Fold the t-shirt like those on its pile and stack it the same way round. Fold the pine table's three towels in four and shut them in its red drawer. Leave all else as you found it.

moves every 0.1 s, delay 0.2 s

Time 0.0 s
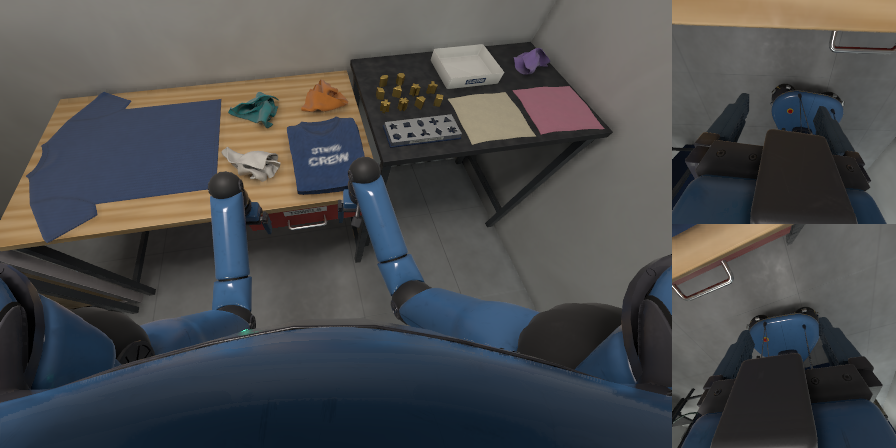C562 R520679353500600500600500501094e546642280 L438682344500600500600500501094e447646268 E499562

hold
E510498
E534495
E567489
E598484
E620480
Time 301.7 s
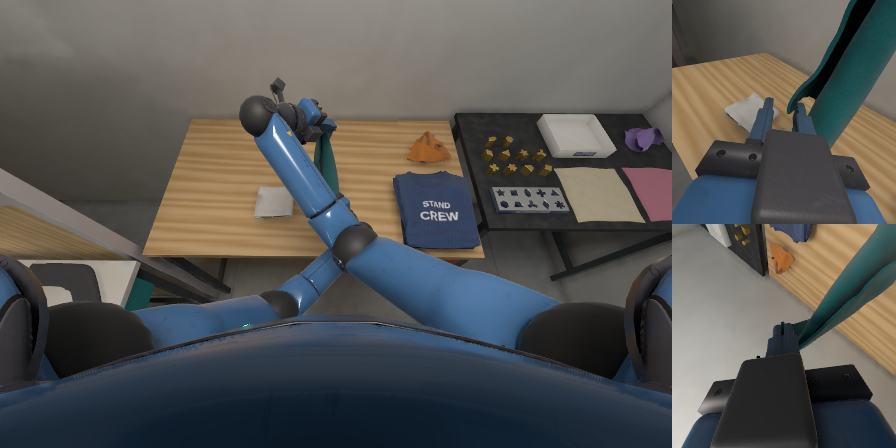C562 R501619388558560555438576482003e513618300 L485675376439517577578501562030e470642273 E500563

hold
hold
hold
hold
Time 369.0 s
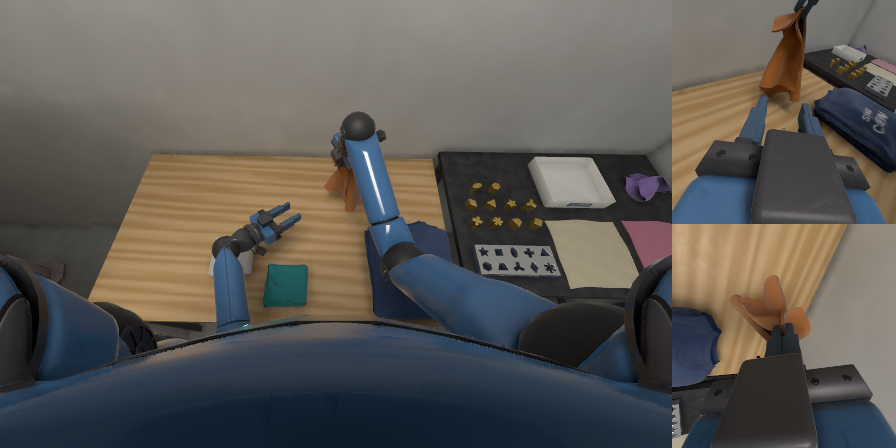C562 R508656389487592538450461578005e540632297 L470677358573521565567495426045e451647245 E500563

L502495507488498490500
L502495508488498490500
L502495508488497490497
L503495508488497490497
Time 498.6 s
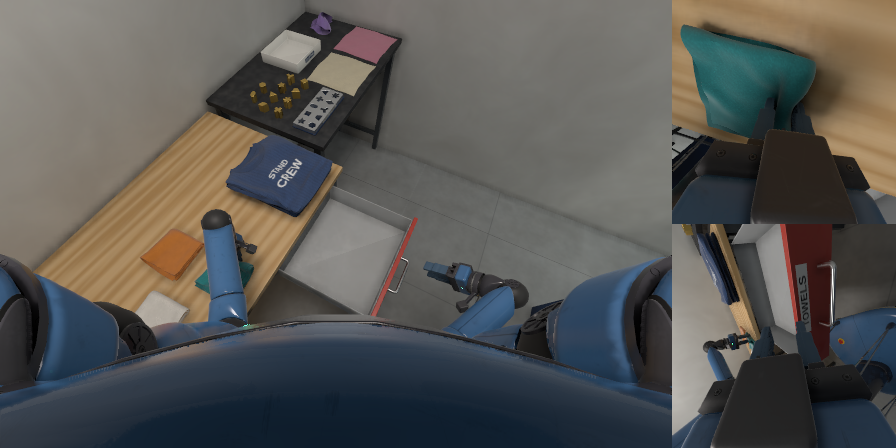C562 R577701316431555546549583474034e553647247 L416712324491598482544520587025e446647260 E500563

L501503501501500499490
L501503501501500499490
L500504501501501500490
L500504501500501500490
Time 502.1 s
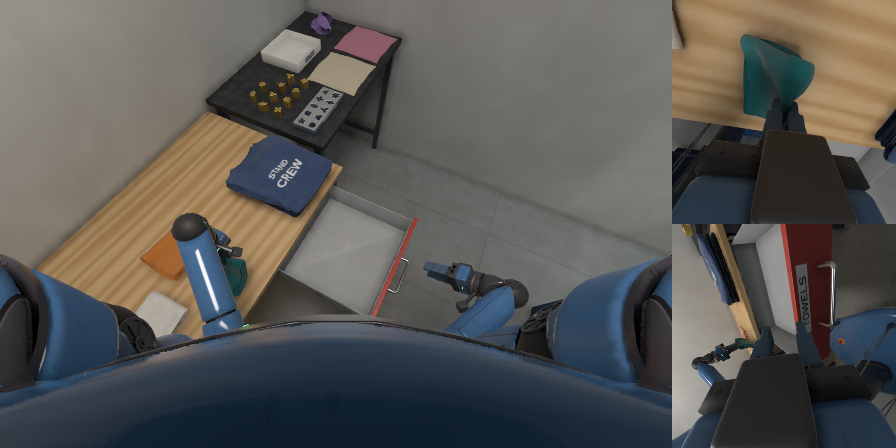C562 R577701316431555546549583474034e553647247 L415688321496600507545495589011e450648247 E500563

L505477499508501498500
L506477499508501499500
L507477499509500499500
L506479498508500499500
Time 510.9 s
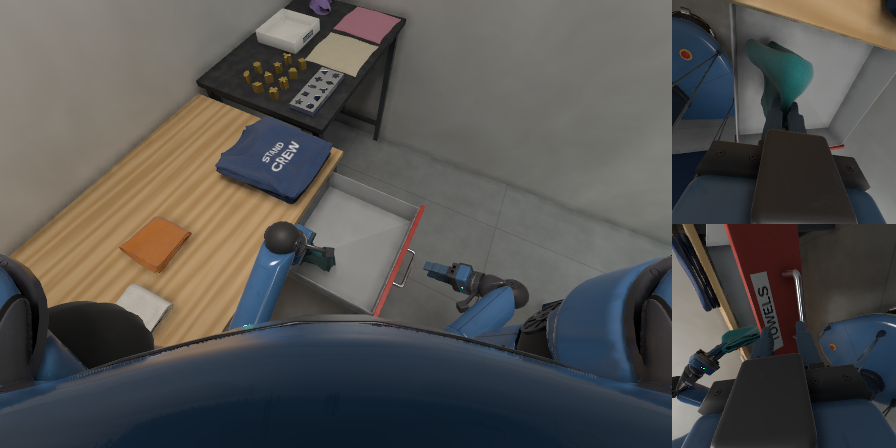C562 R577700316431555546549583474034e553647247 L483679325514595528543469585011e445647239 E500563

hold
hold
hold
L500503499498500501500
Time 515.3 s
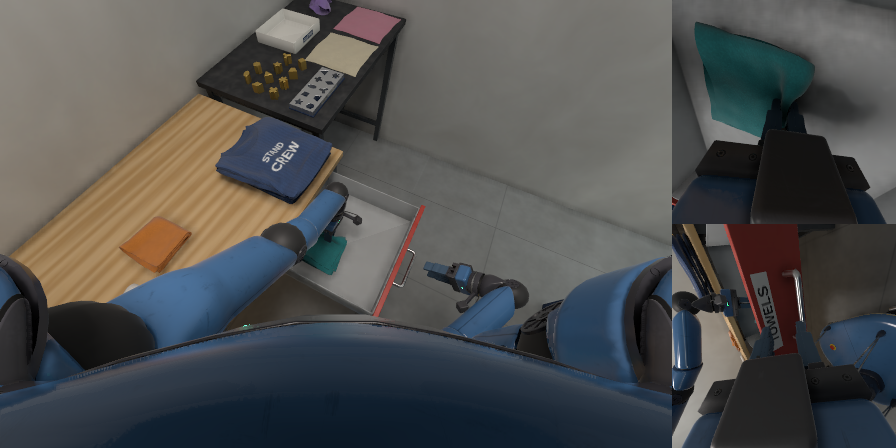C562 R577700316431555546549583474034e553647247 L497723353488597477544526586011e475624305 E500563

hold
L500500499
hold
L500499500500500500510
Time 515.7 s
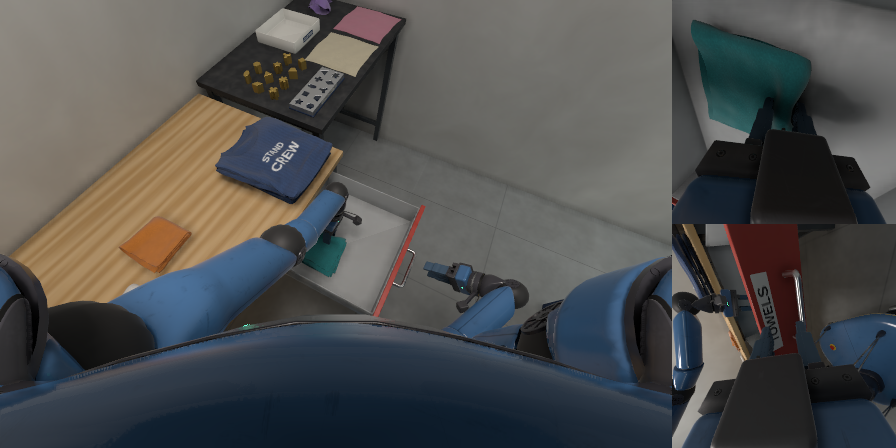C562 R577700316431555546549583474034e553647247 L497723352488596477544526586034e475624304 E500563

hold
L500498500500500500506
L500496500
L500495500
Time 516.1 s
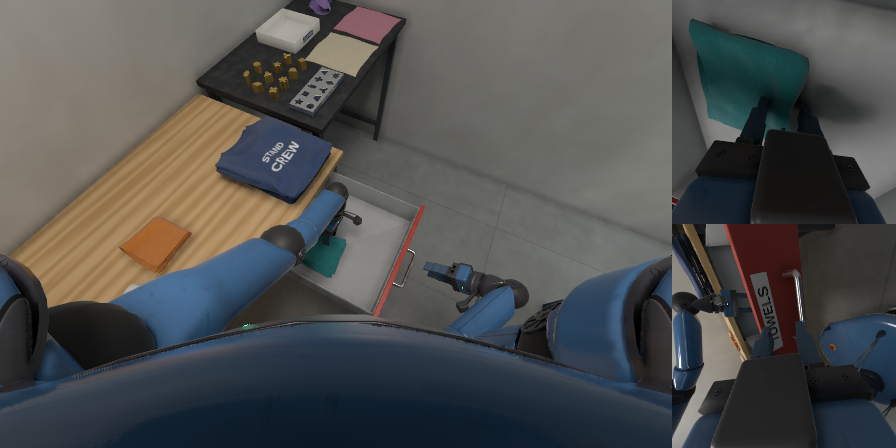C562 R577700316431555546549583474034e553647247 L497723352488596477544526586050e475625304 E500563

L500491500
L499488499501500500500
L499484498
L498481497502500499500
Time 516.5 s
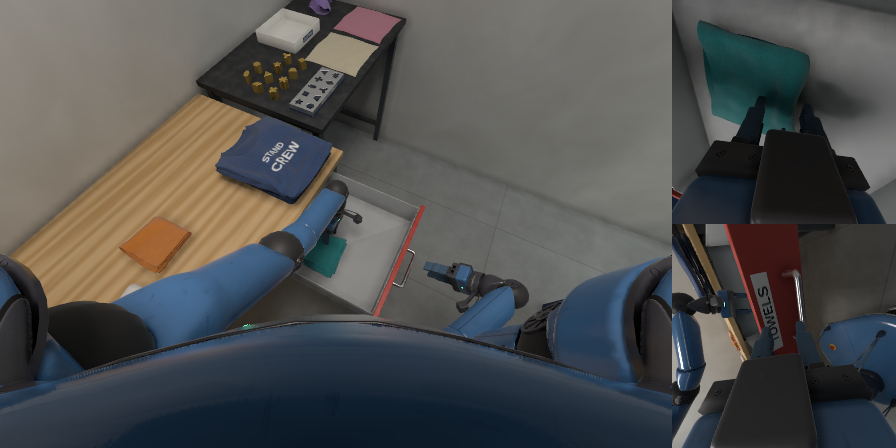C562 R577701316431555546549583474034e553647247 L496719352488597477544526586050e473629300 E500563

L497478496504500498500
L496477494504500498500
L495476492506500497500
L494476491507500496500
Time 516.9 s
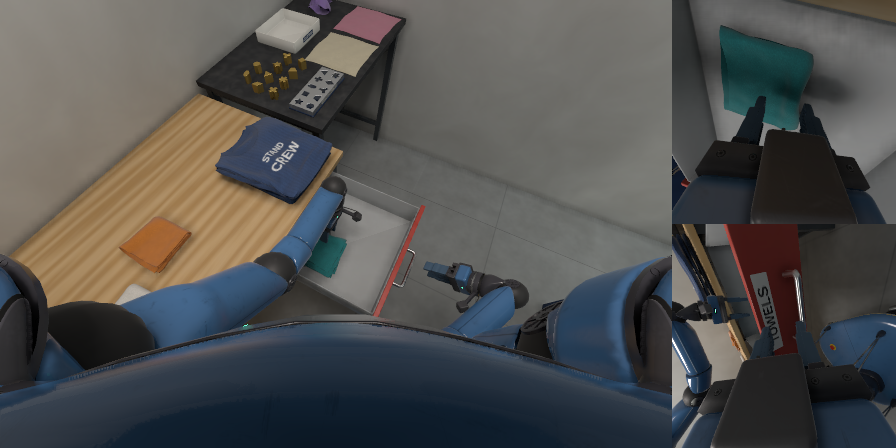C562 R577700316431555546549583474034e553647247 L495709351491598482544520587050e468636290 E500563

L493478490507500496500
L493480490508500496500
L494483491508500496500
L495487492506500497500
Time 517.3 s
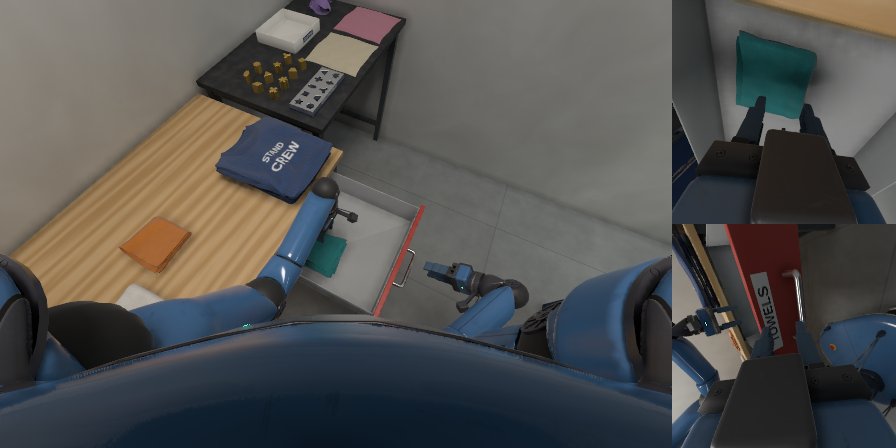C562 R577700316430555546549583474034e553647247 L492698346498600496545504589050e462642277 E500563

L497493496
L499498499
L500500500500500500500
hold
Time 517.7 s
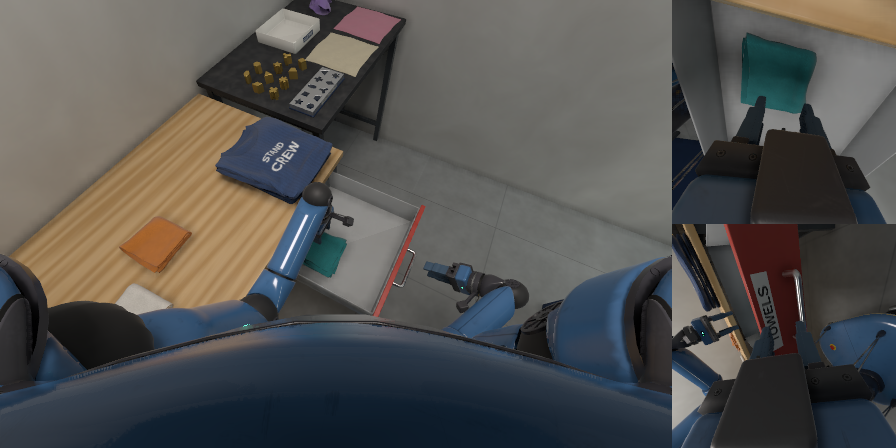C562 R577700316431555546549583474034e553647247 L491695345500600500546500589050e459644272 E500563

L500499500
R500495500e499496500 L500495500e500496500
R500488500e499488500 L500488500e500488500
R500481500e499481500 L500481500e500482500
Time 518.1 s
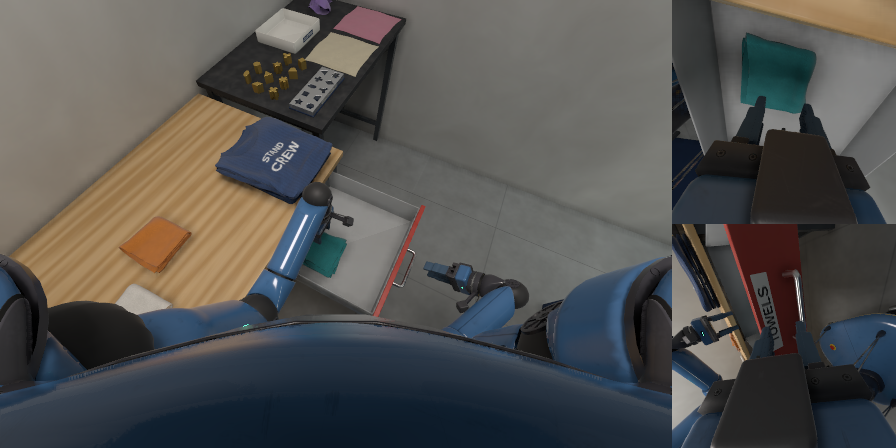C562 R577700316431555546549583474034e553647247 L491695344500600500546500589050e459644272 E500563

R500476499e499479499 L500476500e500480500
R500475499e498480499 L500475500e500480500
R500479500e499480499 L500479500e500481500
R499480500e500480500 L500481500e500481500
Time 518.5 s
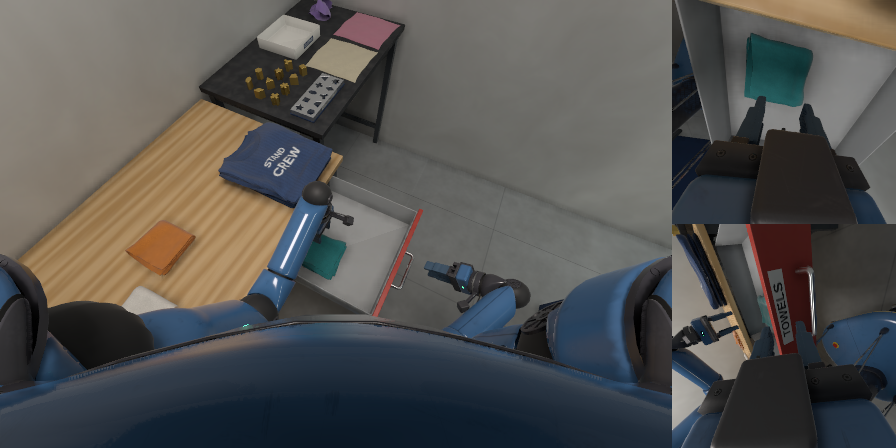C562 R577699316431555546549583474034e553649247 L491694345500600500546500589050e459645272 E500563

R500480500e500480500 L500481500e500480499
R500481500e500480500 L500480500e500480499
R500482500e500480500 L499481500e500480499
R500485500e501480500 L499485500e499480499
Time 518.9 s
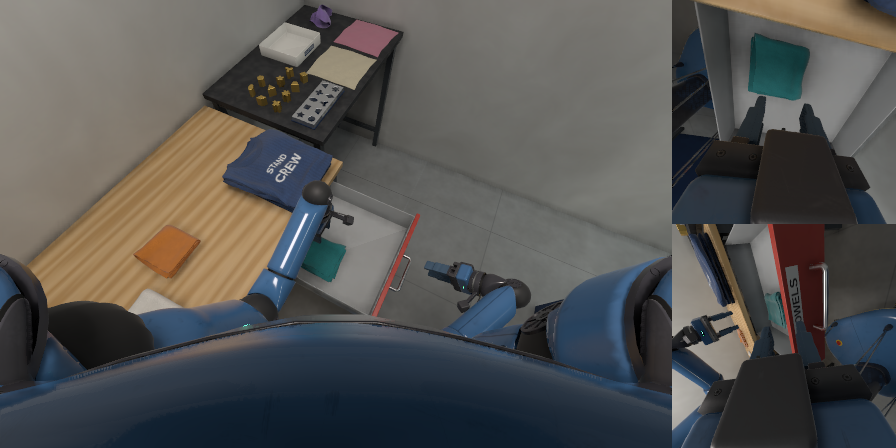C562 R577699316431555546549583474034e553647246 L491694344500600500546500589050e459644272 E500563

R500492500e501486501 L500492500e499486499
hold
hold
hold
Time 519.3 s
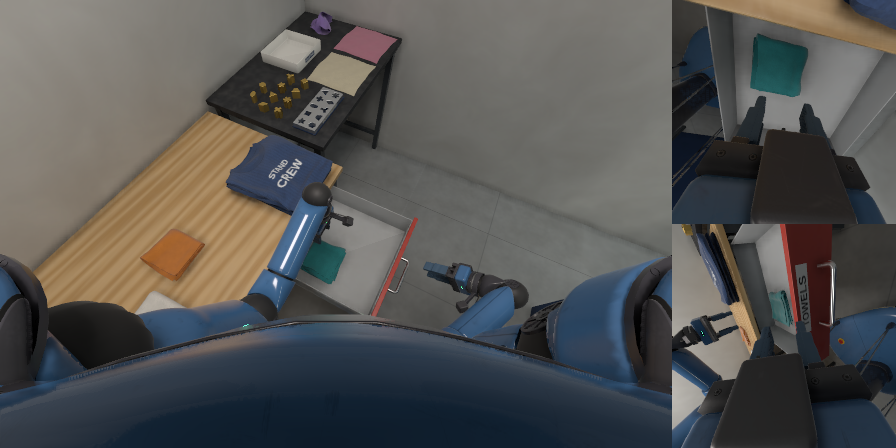C562 R577701316431555546549583474034e553647247 L491696345500600500546500589050e459644272 E500563

hold
L493498498
L486496497
L478495496501500501500
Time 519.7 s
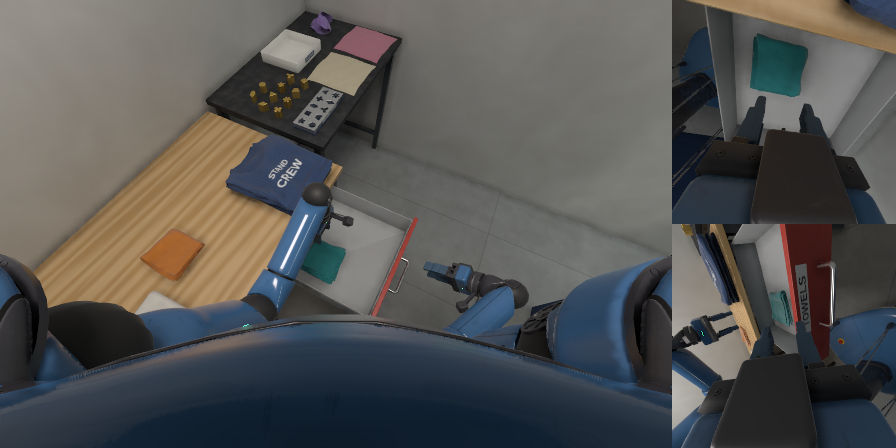C562 R577701316431555546549583474034e553647247 L489695344500600500546500589050e458644271 E500563

L470494495
R500499500 L463493494
L459493494500500501500
L458493495501500502500
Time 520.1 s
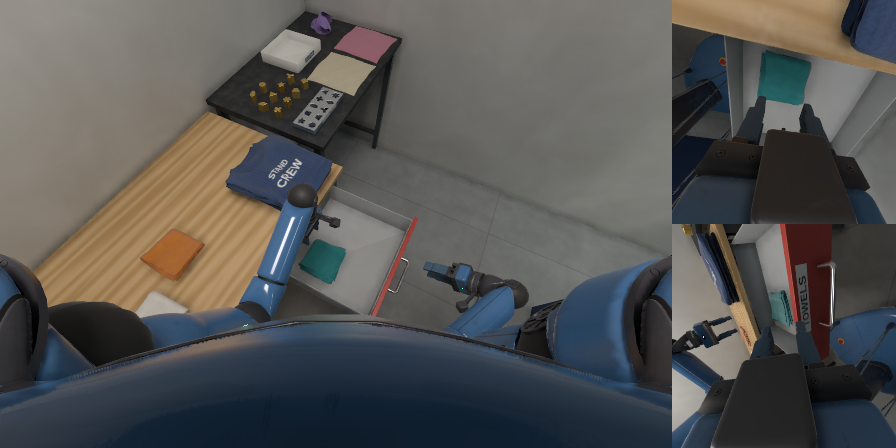C562 R577701316430555546549583474034e553647247 L477693342499600501546499589050e454646266 E500563

L458494496501500502500
L458495496500500502500
L458496497500500502500
L458497498501500502500
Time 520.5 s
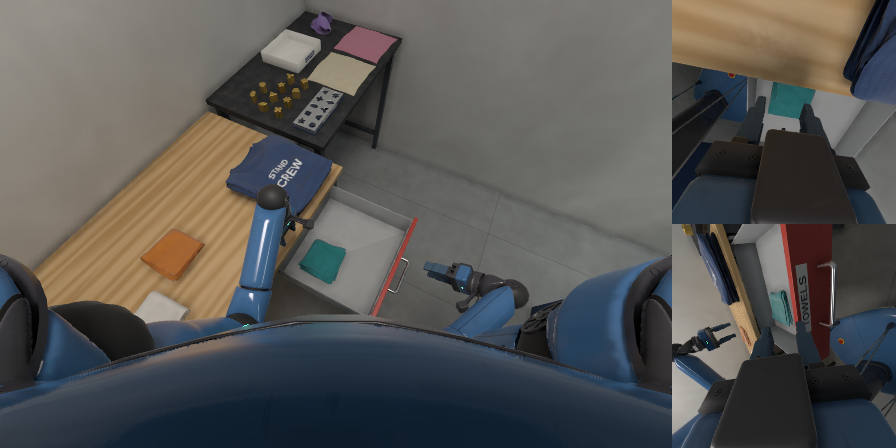C562 R577701316431555546549583474034e553647247 L458690340497600502546499589050e451647261 E500563

L458497499501500502500
L459498499500500502500
L459499500
L459500501499500501500
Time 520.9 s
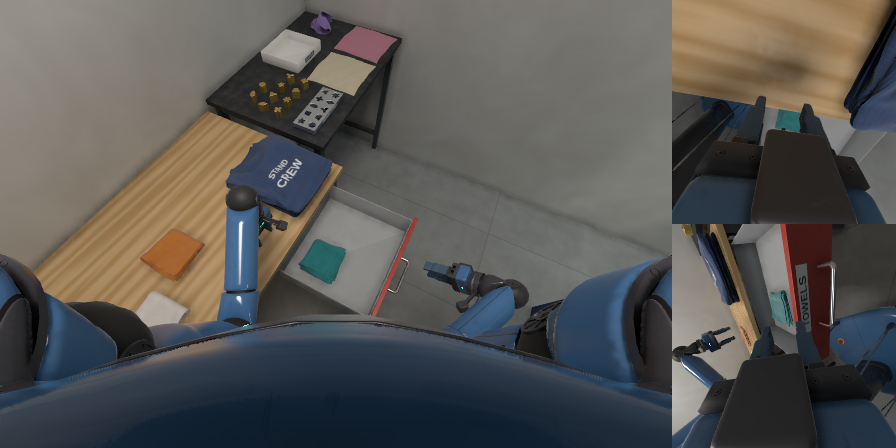C562 R577701316431555546549583474034e553647247 L440689340495600503546500589050e448647260 E500563

L458501501498499501500
L458502501497500501500
L459502502497500501500
L459503503497500501500
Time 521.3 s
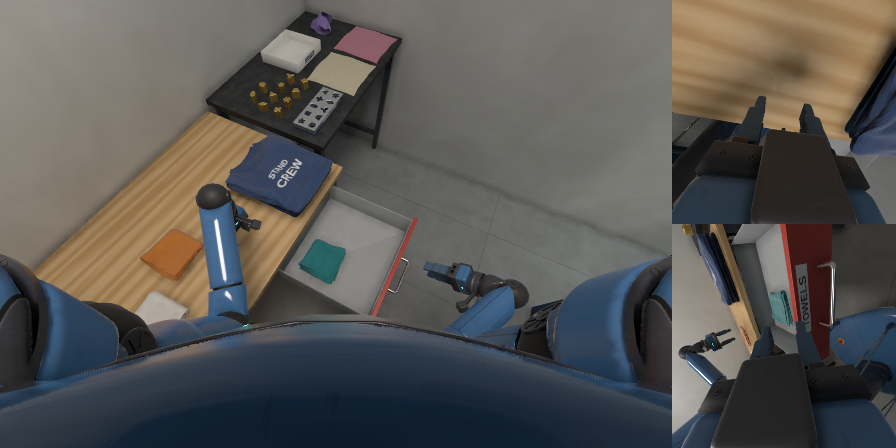C562 R577701316431555546549583474034e553647247 L421690340495600500546502589050e445646264 E500563

L459504503497500501500
L459505503497500501500
L458505504
L458506504498500500500
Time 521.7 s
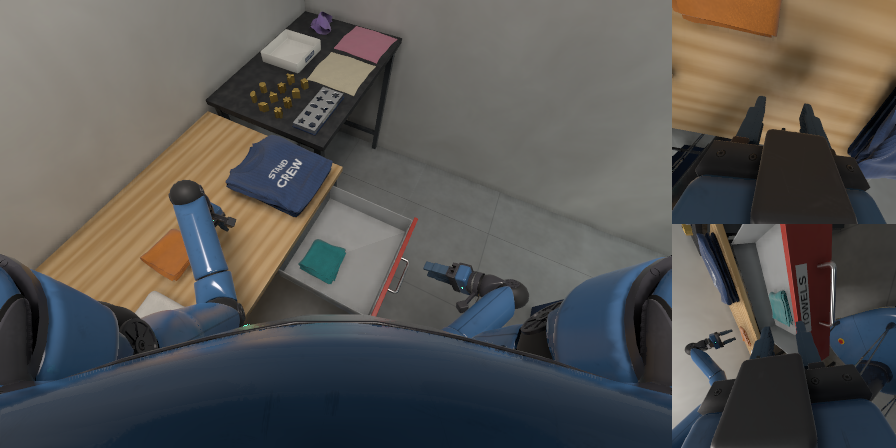C562 R577701316431555546549583474034e553647247 L402692341494600495546507589050e439644272 E500563

L459507505497500500500
L459508506497499501500
L459508506497499501500
L463508506
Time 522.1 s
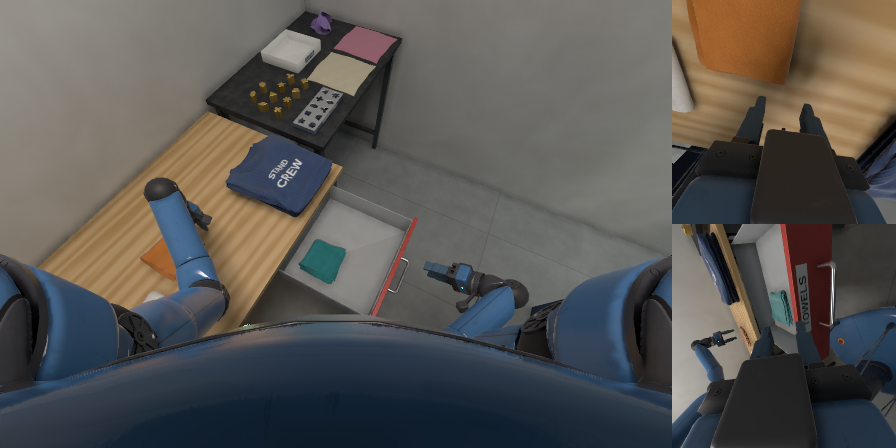C562 R577701316431555546549583474034e553647247 L384695344494599491545510589050e429640281 E500563

L469507506498500501500
L477506504
L484504503
L492501502500500500500
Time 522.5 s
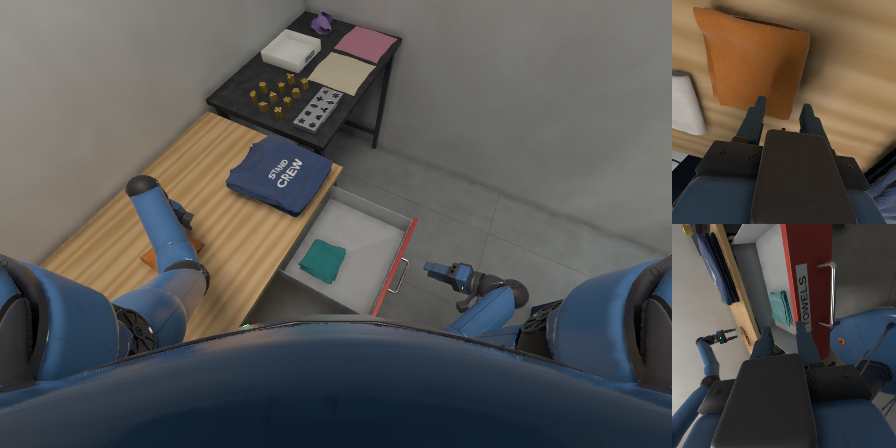C562 R577701316431555546549583474034e553647247 L370699346494599488545514588050e420633289 E500563

hold
hold
hold
L500502500
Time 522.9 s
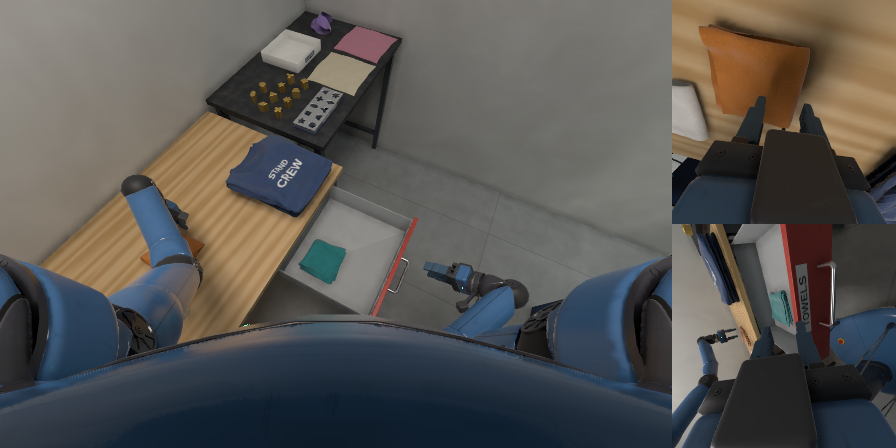C562 R577701316431555546549583474034e553647247 L367699347494599488545514588050e418632290 E500563

L500505500
L499507501499501501500
L499508501
L500510500499500501500
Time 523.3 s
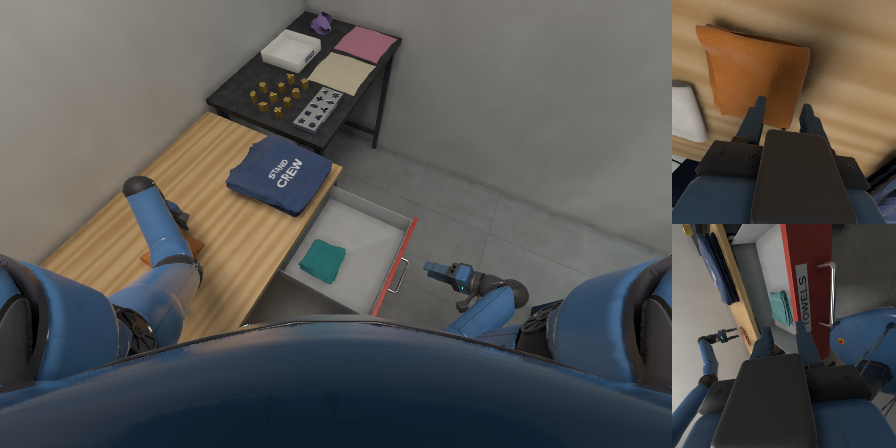C562 R577701316431555546549583474034e553647247 L367701347493599487545514588050e418632291 E500563

L500512500498500501503
L499512501
L499511501499500501500
L499511501
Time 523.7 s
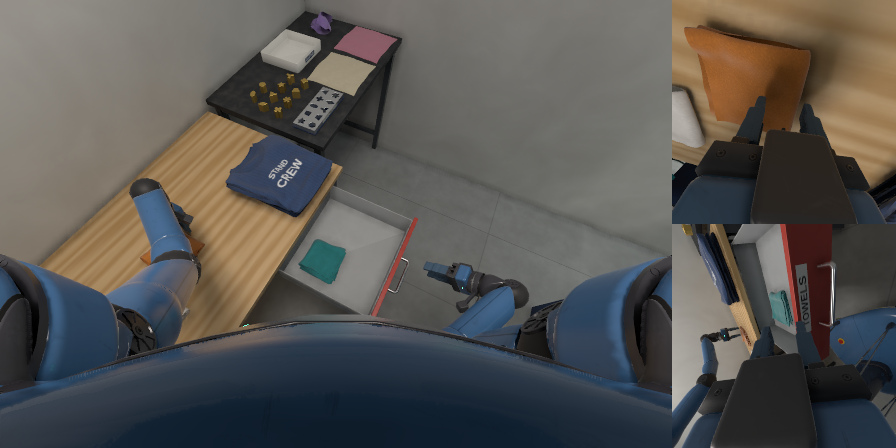C562 R577701316431555546549583474034e553647247 L367706347492599485545517588050e417630293 E500563

L500510501499500500500
L500506500
L500504500500500501500
hold
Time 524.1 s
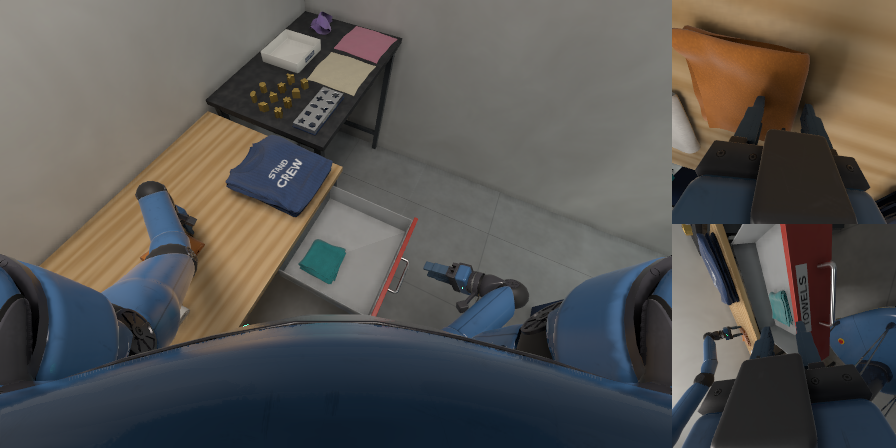C562 R577701316431555546549583474034e553647247 L367710347492598483545518587053e416628295 E500563

hold
hold
hold
L500501500
L500502500
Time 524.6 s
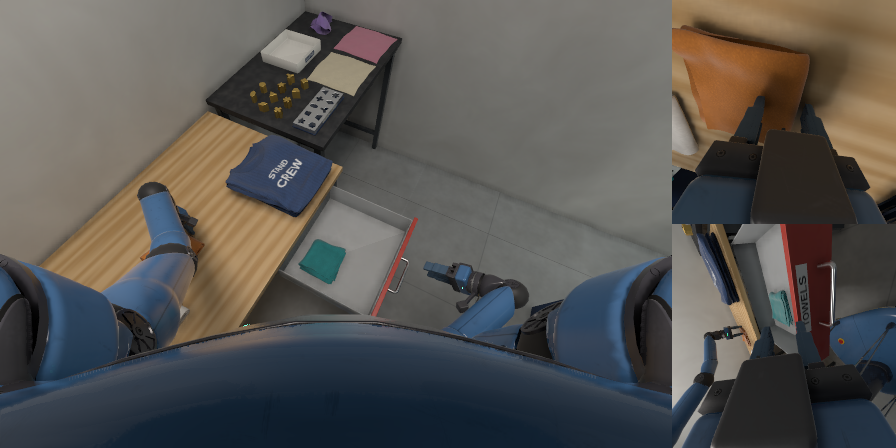C562 R577701316431555546549583474034e553647247 L367711347491598483545519587053e416628295 E500563

L499503500
L499503499
L500502499500500500487
hold
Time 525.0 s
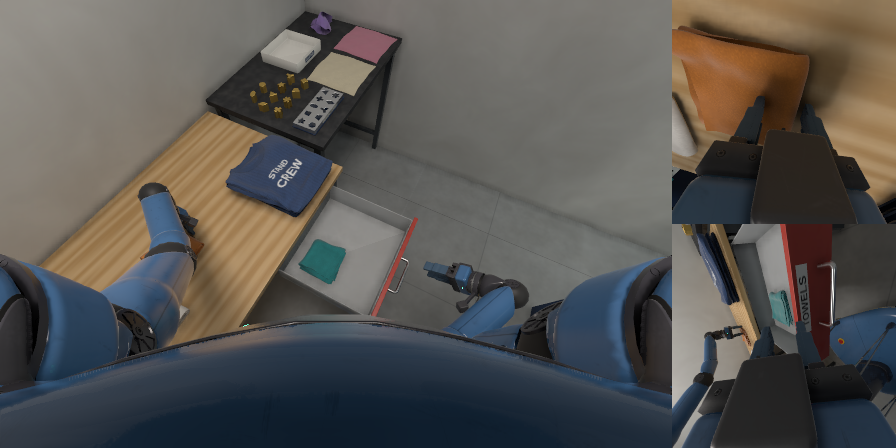C562 R577701316431555546549583474034e553647247 L366712347491598483545519587053e416627296 E500563

hold
hold
hold
hold
L500503500
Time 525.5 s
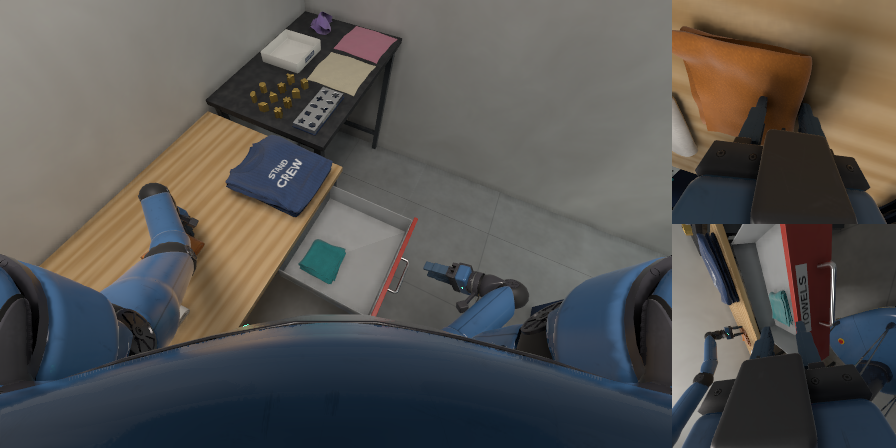C562 R577701316431555546549583474034e553647247 L366712347491598483545519587041e416627296 E500563

hold
hold
L500503500
hold
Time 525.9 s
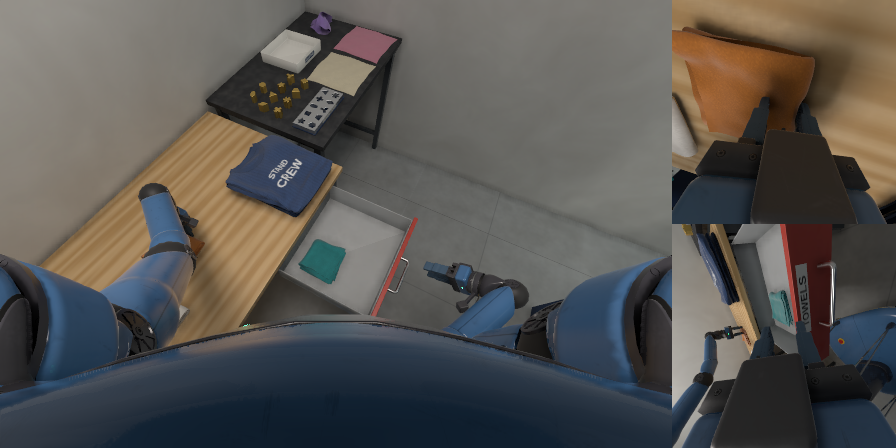C562 R577701316431555546549583474034e553647247 L366712347491598483545519587041e415627296 E500563

hold
L500503500500500499490
L500503500500500499490
L500503500500500500490
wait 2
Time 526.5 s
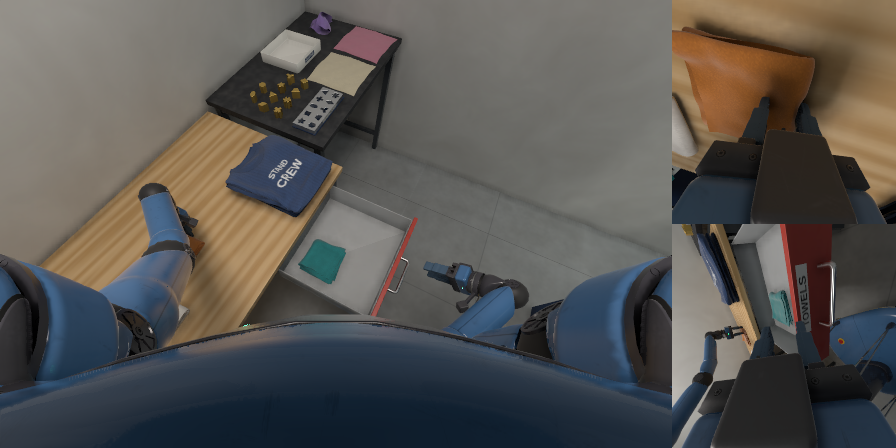C562 R577701316431555546549583474034e553647247 L366712347491598482545520587040e415627297 E500563

L501504501501500499492
hold
hold
hold
hold
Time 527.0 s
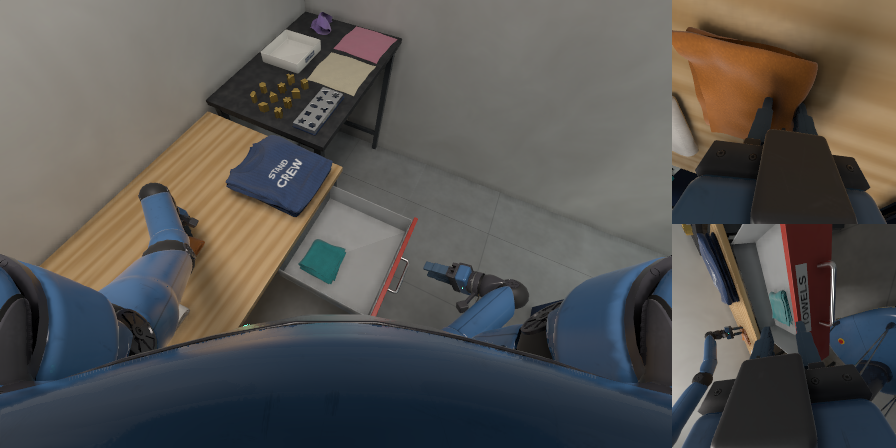C562 R577701316431555546549583474034e553647247 L366712347491598482544520587029e415627297 E500563

L501504500501500499490
L501504500501500499490
L501505501501501499490
L501505501500501499490
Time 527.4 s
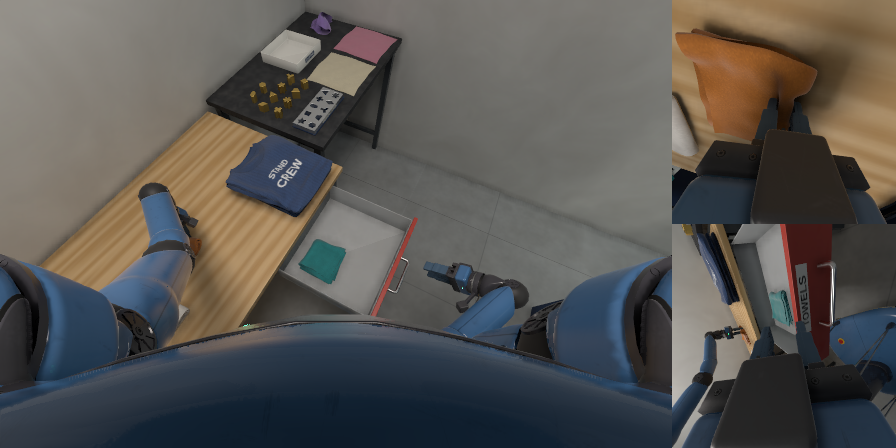C562 R577701316430555546549583474034e553647247 L366712347491598483544520587020e415627297 E500563

L501504501500500499490
hold
L501504501501500500491
L501504500501500500491
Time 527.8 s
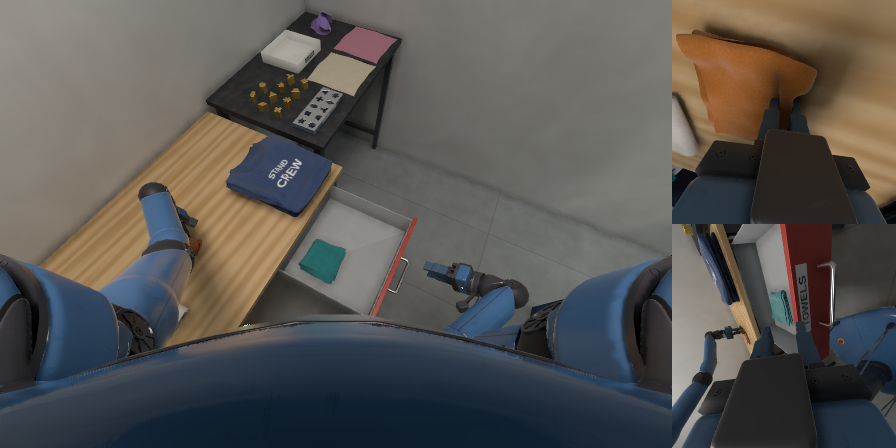C562 R577701316430555546549583474034e553647247 L366712347491598482545520587017e415626298 E500563

hold
hold
L501504501501500499492
L501504501501500499492
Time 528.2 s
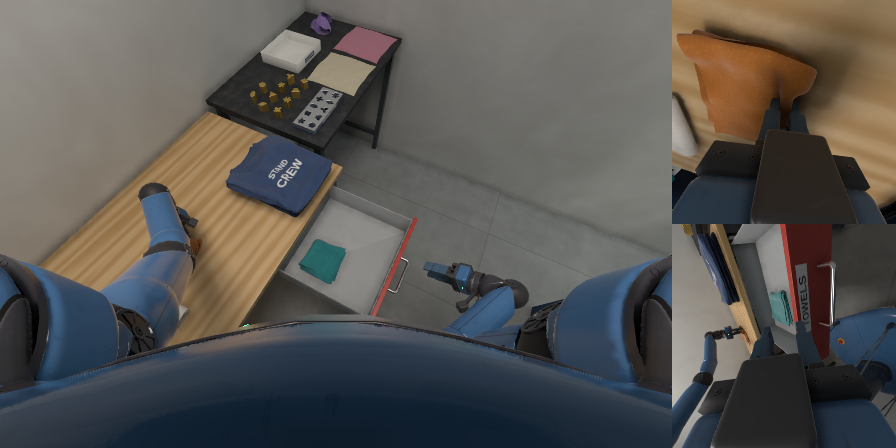C562 R577701316431555546549583474034e553647247 L366712347490598483545520587015e415627297 E500563

L501504500500500499492
hold
hold
hold
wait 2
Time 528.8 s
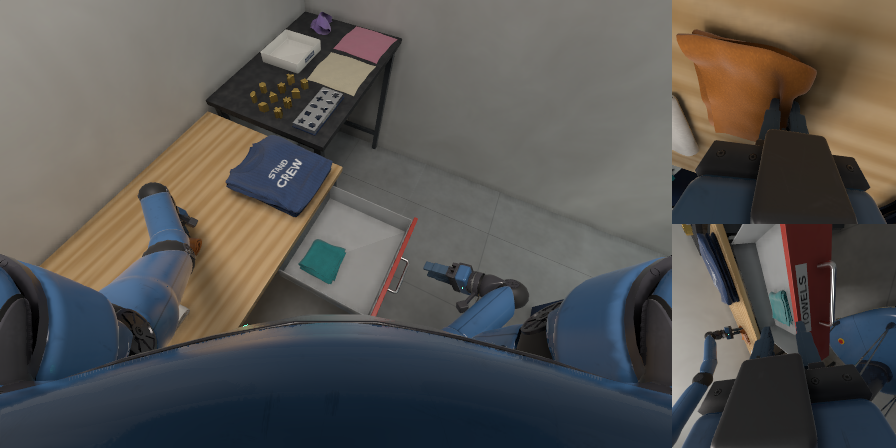C562 R577701316431555546549583474034e553647247 L366712347491598482545520587015e415627297 E500563

L501501499502500499500
L500496498503500499500
L499490497503500499500
L498485495504500499500
L498480494505500498500
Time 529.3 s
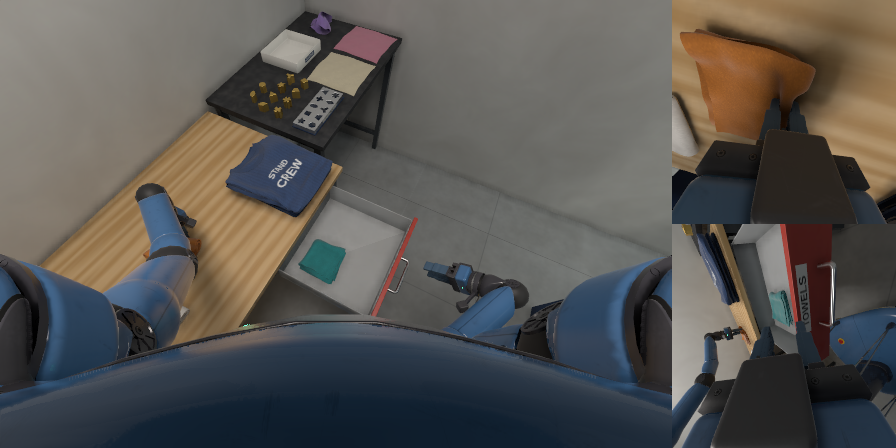C562 R577700316431555546549583474034e553647247 L366709346492599486545516588014e417630293 E500563

L499476494505500498500
L500475496505501498500
L500476497505501499500
L502477499506501499500
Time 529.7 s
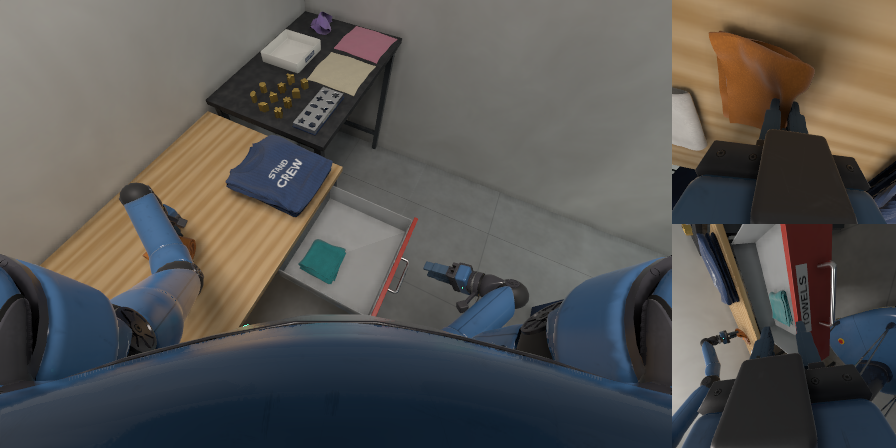C562 R577700316431555546549583474034e553647247 L365700344494600494546508589014e419634286 E500563

L503477499506501499500
L505477499505502499500
L506477499505502500500
L508477498505502500500
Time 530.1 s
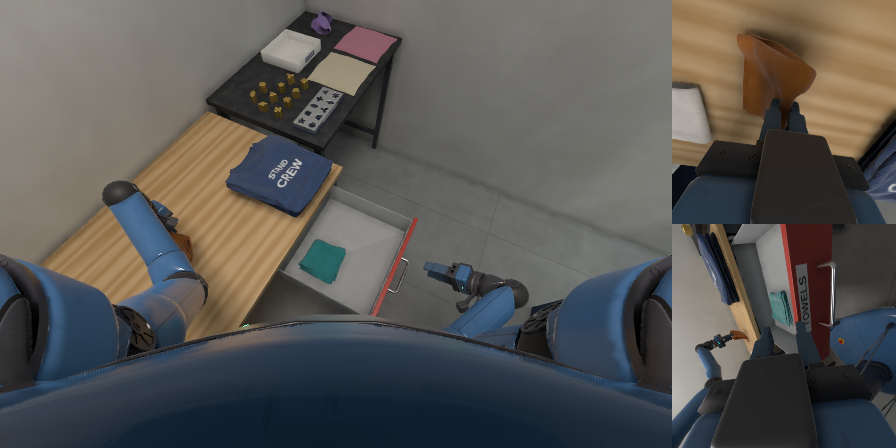C562 R577700316431555546549583474034e553647247 L367689344495600503547500588014e422637281 E500563

L510477497505503500500
L512478498505503500500
L513479498505502500500
L513480499505502499500
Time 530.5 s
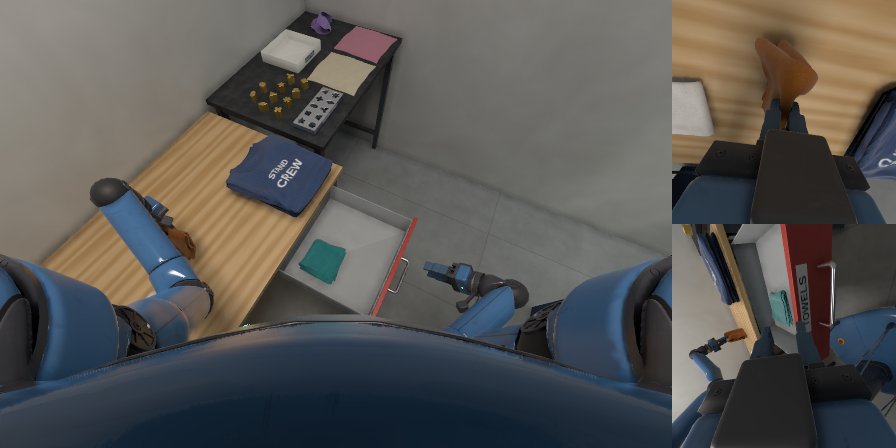C562 R577701316431555546549583474034e553647247 L371679343495599511551493586014e425640277 E500563

L512483500504502499500
L509487500503502500500
L506492500502501500500
L504496500
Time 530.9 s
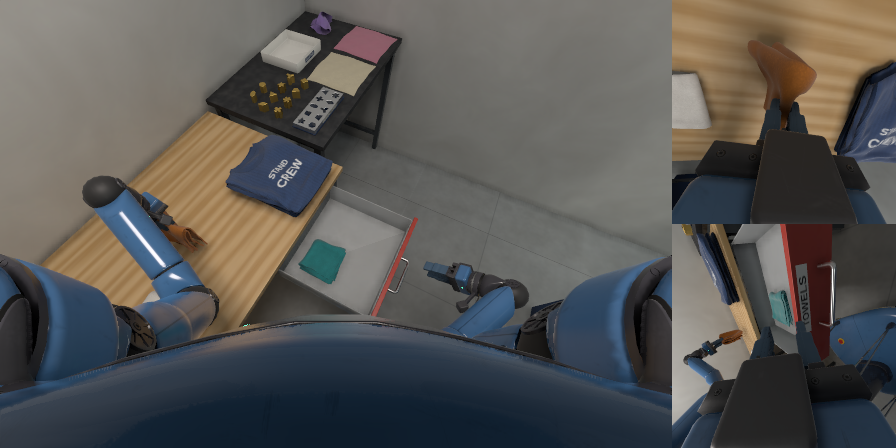C562 R577701316431555546549583474034e553647247 L376671342496598518553487584014e427641275 E500563

hold
hold
hold
hold
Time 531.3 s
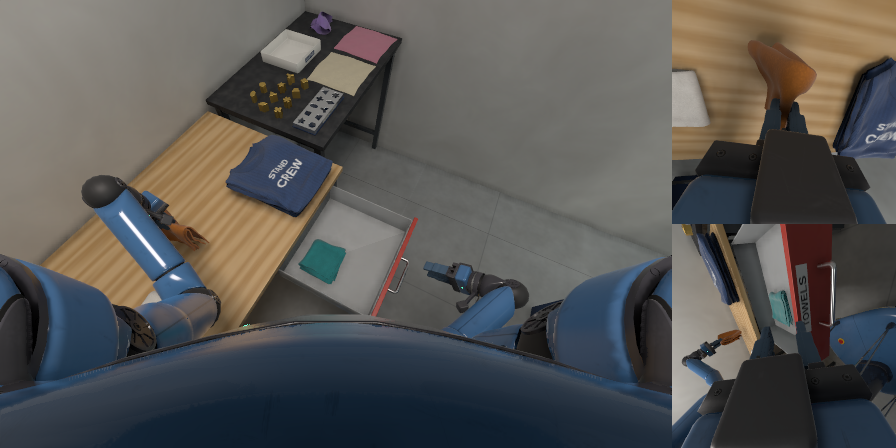C562 R577701316431555546549583474034e553647247 L377670342496598519553486584014e428641275 E500563

hold
hold
hold
hold
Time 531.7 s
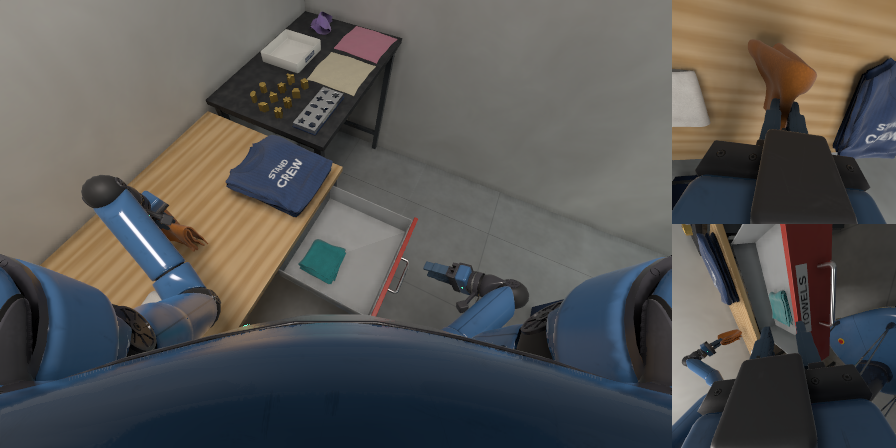C562 R577701316431555546549583474034e553647247 L377670342496598519553486584014e428641275 E500563

hold
hold
hold
hold
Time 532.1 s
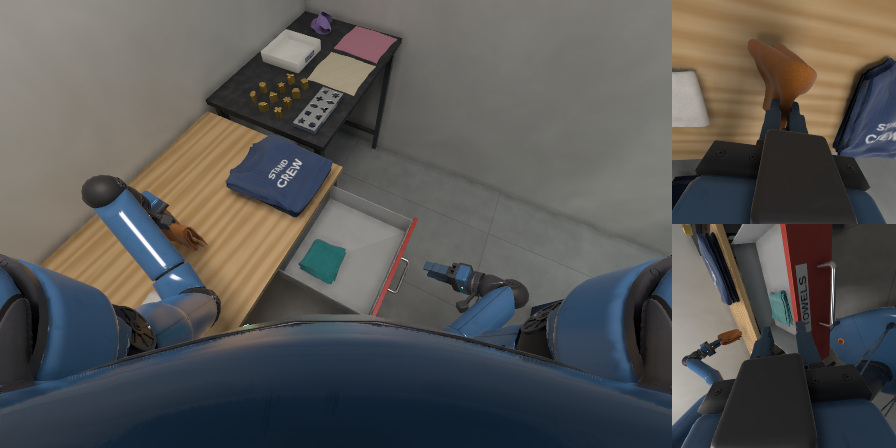C562 R577701316431555546549583474034e553647247 L377670342496598519553486584014e428641275 E500563

hold
hold
hold
hold
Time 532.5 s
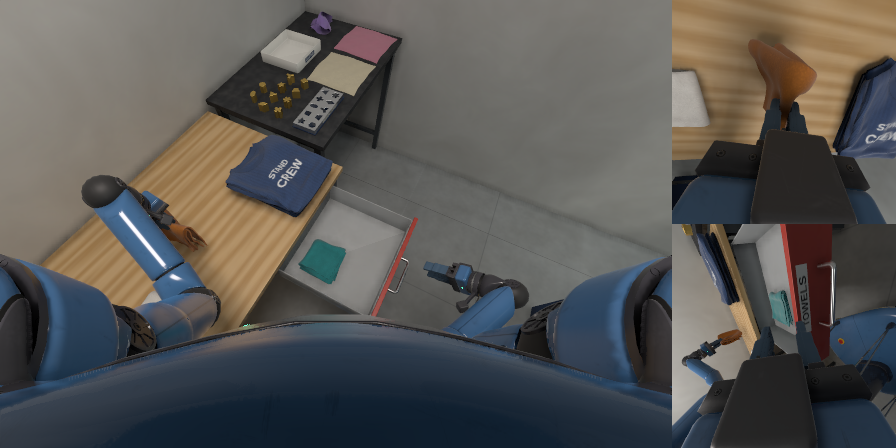C562 R577701316431555546549583474034e553647247 L377670342496598519553486584014e428641275 E500563

hold
hold
hold
hold
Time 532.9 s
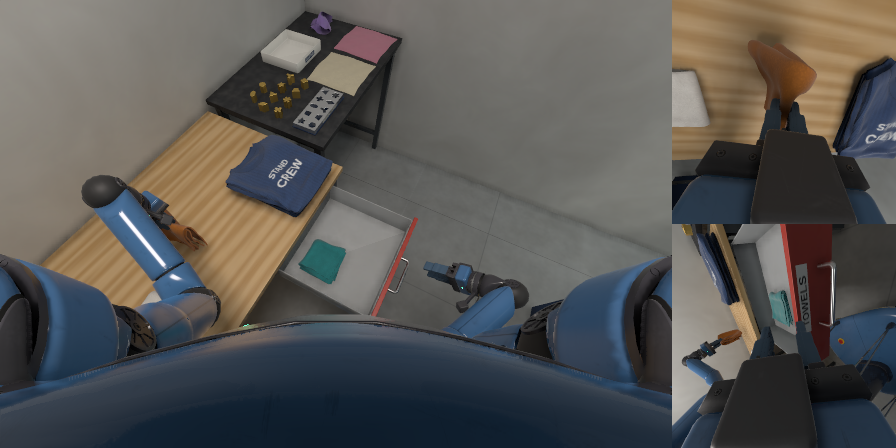C562 R577701316431555546549583474034e553647247 L377670342496598519553486584014e428641275 E500563

hold
hold
L504499498500503501500
L509498496501506502500
L515498494501509503500
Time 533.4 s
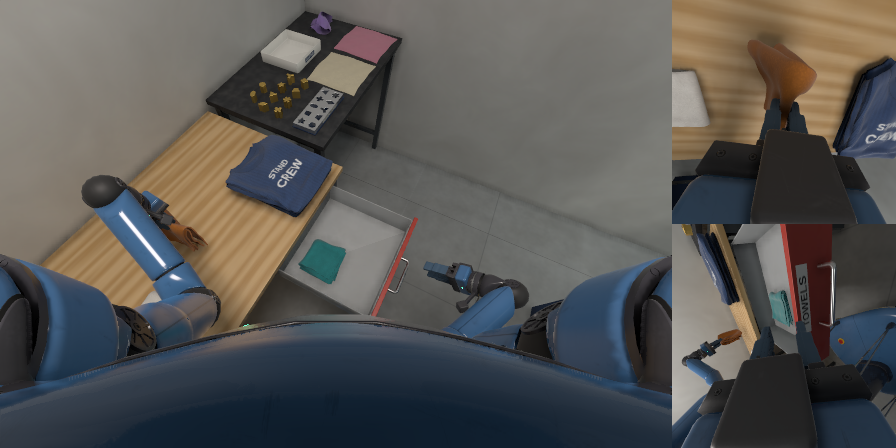C562 R577701316431555546549583474034e553647247 L378670342496598519555487583014e428642274 E500563

L520498492501511503500
L524498491501514504500
L527498491501516504500
L529498491501516504500
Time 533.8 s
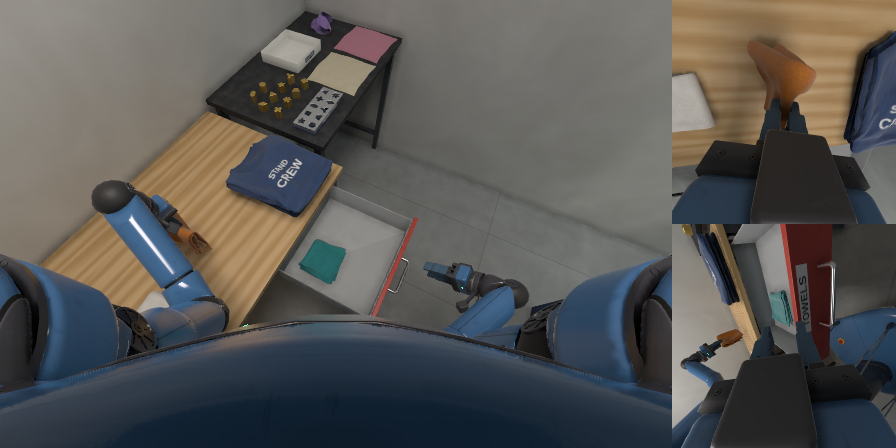C562 R577701316431555546549583474034e553647247 L386669339494597522569488572014e434644268 E500563

L529498492502516504500
L528498493502516505500
L528498493502516505500
L528499494501516504500
